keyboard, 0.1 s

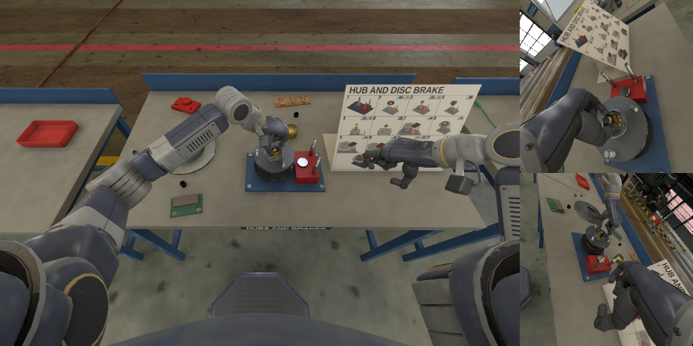R 308 446 278, 0 100 1, -71 -1 71, 28, tips 17 17 107, 16 77 107, 6 43 74, -10 41 66, -21 40 59. L 46 516 424, 0 100 0, -87 0 -49, 9, tips 23 -31 124, 15 -65 125, 7 -45 63, -10 -43 56, -22 -42 51. Base. Head 0 57. Camera 654, 0 84 54, 100 0 0

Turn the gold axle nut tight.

L> x9
